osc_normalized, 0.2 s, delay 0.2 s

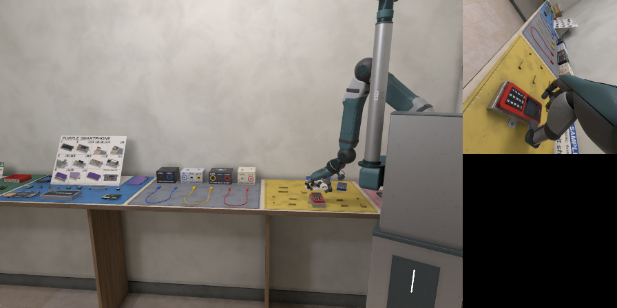R 155 429 905, 29 7 -95, -15 99 2, 35, tips 16 12 111, 15 82 112, 6 43 74. Base. Camera -1216 -21 1405, 80 56 -22, 57 -82 -1

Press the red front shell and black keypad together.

[0.013, -0.004, 0.008, -0.008, 0.115, -0.166, 0.26, 0.000, 0.000, 0.000, 0.000, 0.000, 0.000, 0.000, 0.000, 0.000, 0.000, 0.000, 0.000]
